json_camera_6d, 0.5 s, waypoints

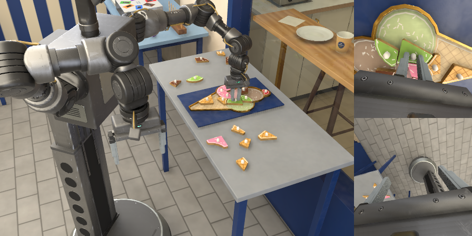R -96 91 974, 2 80 60, -95 21 -23, 110. L 288 -99 1866, 2 79 61, -99 11 -10, 20. Base. Camera 1945, -3 -79 -61
{"right": {"position": [-0.096, 0.091, 0.974], "rotation": [0.312, 0.569, -0.761, -0.950, 0.206, -0.235], "gripper": 0.110}, "left": {"position": [0.288, -0.099, 1.866], "rotation": [0.149, 0.599, -0.787, -0.989, 0.109, -0.105], "gripper": 0.020}, "base": [0.000, 0.000, 0.000]}

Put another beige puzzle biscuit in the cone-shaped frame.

{"right": {"position": [-0.096, 0.091, 0.974], "rotation": [0.312, 0.569, -0.761, -0.950, 0.206, -0.235], "gripper": 0.110}, "left": {"position": [0.284, -0.116, 1.833], "rotation": [0.260, 0.582, -0.771, -0.965, 0.176, -0.193], "gripper": 0.020}, "base": [0.000, 0.000, 0.000]}
